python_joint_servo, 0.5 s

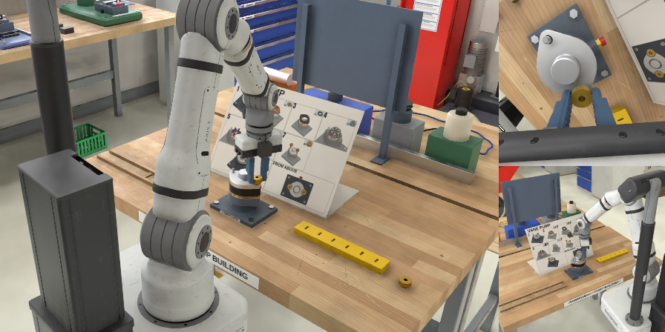R joints -23 14 122 0 44 -48, 443 164 968, 0 0 -100, 95 -32 0, 27. Torso joints 481. Base. Camera -474 -720 1675, 63 62 -47, 72 -70 3
arm.servo_j([-0.404, 0.242, 2.130, 0.000, 0.772, -0.839])
arm.gripper.move(0.027)
torso.move(0.481)
base.move(0.000, 0.000, 0.000)

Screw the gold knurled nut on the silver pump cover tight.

arm.servo_j([-0.404, 0.241, 2.128, 0.004, 0.772, -1.144])
arm.gripper.move(0.042)
